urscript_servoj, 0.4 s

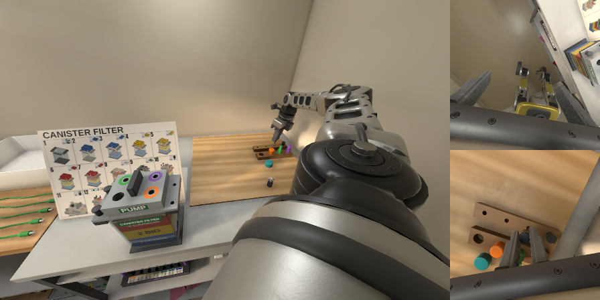R joints 85 92 -109 46 113 -66 -37, 258 -748 80, 15 -3 -99, -24 -97 0, 17. L joints 148 40 -116 101 134 -98 54, 362 178 417, 0 0 -100, 0 -100 0, 110. Torso joints 470. Base. Head -54 38. Camera 91 -70 505, 46 -64 -61, -81 -59 0
servoj([1.4841, 1.6074, -1.9098, 0.8072, 1.9789, -1.1436, -0.6397]) # right
rq_move(217) # right
servoj([2.5894, 0.6963, -2.0196, 1.7603, 2.3447, -1.7059, 0.9403]) # left
rq_move(0) # left
set_torso([0.470])
set_base([0.000, 0.000, 0.0000])
set_head([-0.9434, 0.6616])

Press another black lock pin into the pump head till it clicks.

servoj([1.6471, 1.8050, -1.6943, 1.2978, 1.6344, -1.3796, -0.4260]) # right
rq_move(235) # right
set_base([0.000, 0.000, -0.0004])
set_head([-0.9423, 0.6616])
